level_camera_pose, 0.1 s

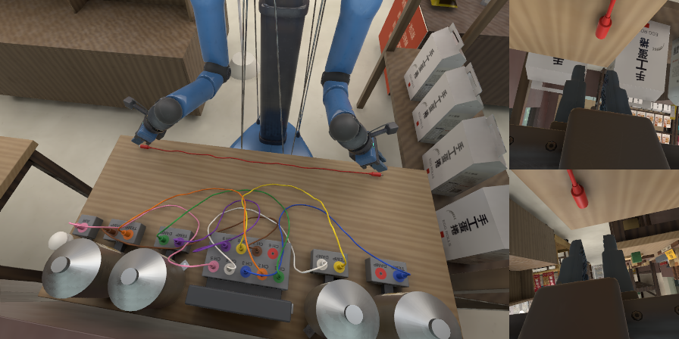R -410 665 492, -71 69 11, -17 -3 -98, 20. L 388 664 378, 71 69 -11, 13 2 99, 20. Base. Camera 1541, -1 88 48, 100 2 0
R398666373429569511483497402020 L597666345571569489513502599020 B500500500

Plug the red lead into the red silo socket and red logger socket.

R397672375427567511485499401020 L599672346573567489515500599020
